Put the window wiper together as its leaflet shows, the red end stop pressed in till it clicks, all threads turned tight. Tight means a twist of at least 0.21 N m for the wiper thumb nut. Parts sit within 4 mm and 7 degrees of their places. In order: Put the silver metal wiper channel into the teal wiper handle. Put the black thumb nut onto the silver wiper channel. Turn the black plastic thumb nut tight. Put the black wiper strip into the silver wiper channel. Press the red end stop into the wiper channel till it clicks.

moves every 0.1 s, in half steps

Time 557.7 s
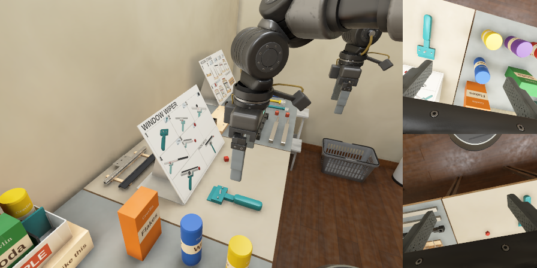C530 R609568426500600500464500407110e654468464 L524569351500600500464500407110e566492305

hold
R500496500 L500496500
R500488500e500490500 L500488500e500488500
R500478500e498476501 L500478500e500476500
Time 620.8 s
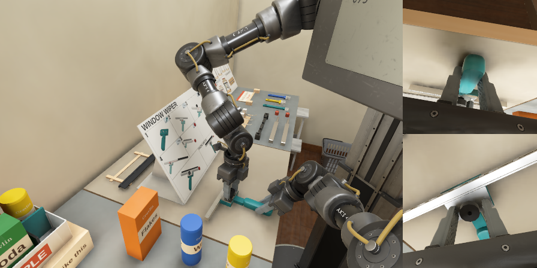C530 R528638397500600500565500576038e495541442 L550641385450582526453500412025e570572297

R502500499500386500500e492478482
R500500500500384500500
R500500500500386500500
R500500500500384500500
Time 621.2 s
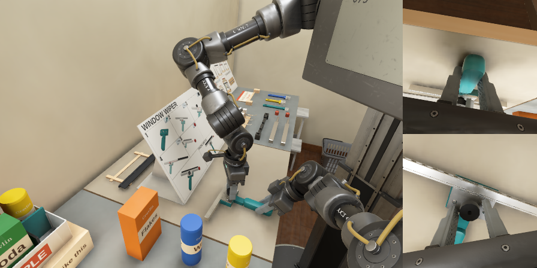C530 R528638397500600500490500599038e493537438 L550641385450582527453500412025e571572297

R500498500501384502500
R500500500501384502500e497492492
R500500500500384500500
R500500500500384500500e499500503
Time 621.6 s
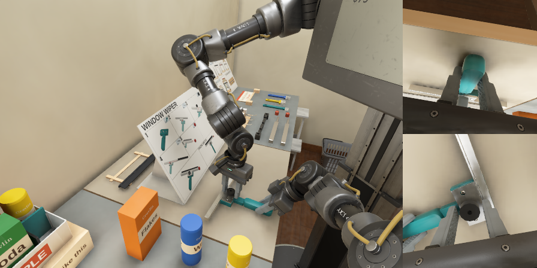C530 R528638397500600500415500553038e493534436 L550641385450582527453500412025e571572297

R500500500500384500500e501502502
R501500502500384500500
R500498500500386500500e501502504
R502500499500384500500
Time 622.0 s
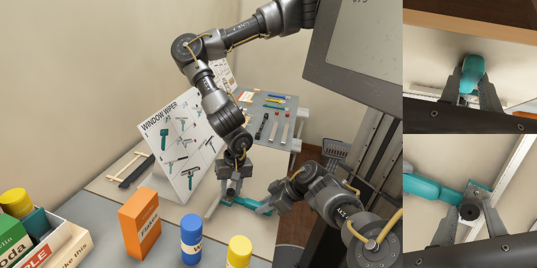C530 R528637397500600500403500474038e493534436 L550641385450582526453500412025e570572298

R501500502500384500500e503508508
R499500498498386501500
R500500500498386501500
R500500500501384502500
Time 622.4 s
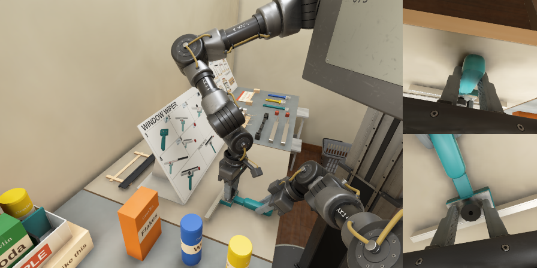C530 R528638397500600499452499412038e492534436 L550641385450583526453500412025e571572297

R500500500501404502500
R499500498500446500500
R500498500
R501500502500498500500
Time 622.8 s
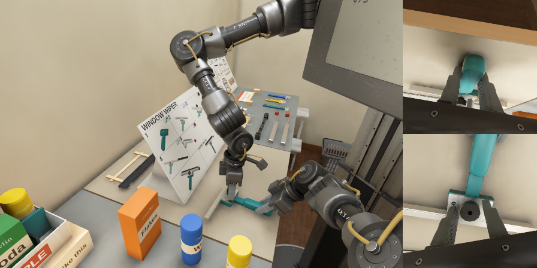C530 R528638397500600500494500400038e492531433 L550641385450582527453500412025e571572297

R501500502500500500462
hold
hold
hold
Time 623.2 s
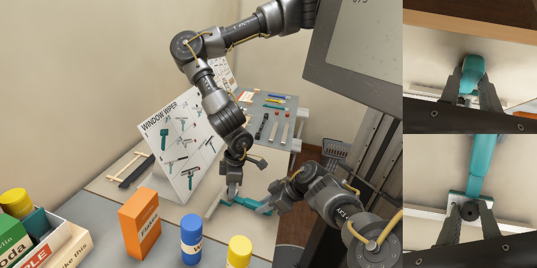C530 R528638397500600500494500400027e492532433 L550641385450583527453500412025e571572297

hold
hold
R500500500500520500500
R500500500500564500500
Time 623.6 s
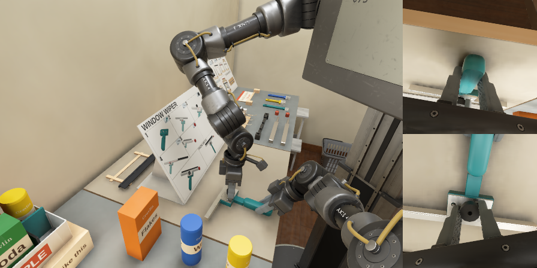C530 R528638397500600499490499401027e492532433 L550641385450582527453500412025e571572297

R500500500500600500500
R500500500500614500500
R500500500499614498500
R500500500499616498500e507518519
